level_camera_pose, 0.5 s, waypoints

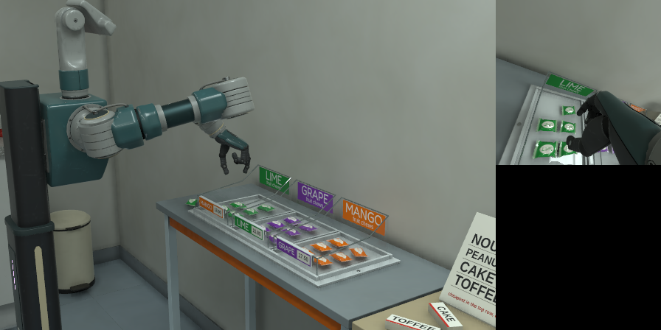R -45 572 2053, 0 100 0, 99 0 16, 27, tips 15 18 124, 15 76 125, 7 44 74, -10 40 66, -21 39 60. Base. Camera 713, 0 26 97, 100 1 0
R489643763500600500599500516027t500500500i500500500m500500500r500500500l500500500 B500500500

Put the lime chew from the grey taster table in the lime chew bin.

R459653784500600500599500486028t499500500r500500499l501500500 B500499500
